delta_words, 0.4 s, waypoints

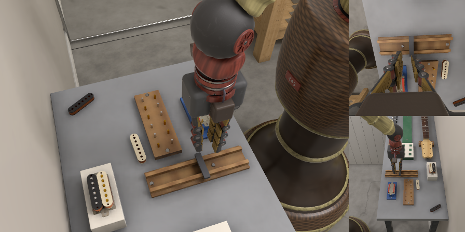R 61 570 366, 0 100 1, -95 0 -31, 21. Camera 644, 0 80 60, 100 0 0

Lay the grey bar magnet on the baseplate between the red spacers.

R left 2 down 20 near 32 tipnear 1 close 1
